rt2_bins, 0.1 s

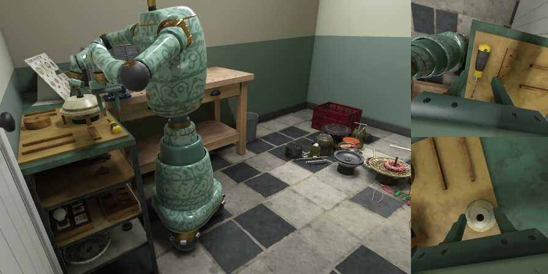R 490 -315 876, 37 0 -93, 1 -100 0, 61. L 359 149 923, 0 0 -100, 100 5 0, 54. Base. Camera 487 1223 1237, -42 -80 -42, -87 49 -5

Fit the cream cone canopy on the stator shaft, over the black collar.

0 128 128 128 128 128 128 160 128 128 128 128 128 128 129 128 128 128
